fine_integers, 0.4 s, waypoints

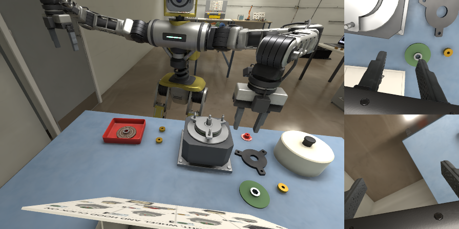R 350 -420 332, 0 0 -100, 7 100 0, 110. L 462 364 211, 0 -1 -100, -15 99 -1, 44. Base. Camera 875 290 498, -77 -29 -57, -37 93 2
35047,-42030,33189,-1145,-31368,-34,11000,46185,36431,21148,2379,-31311,124,4445,0,0,0

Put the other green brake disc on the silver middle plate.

35059,-42026,33178,-1146,-31361,-29,11000,50399,43609,13081,1237,-31407,134,4445,10,-5,-3
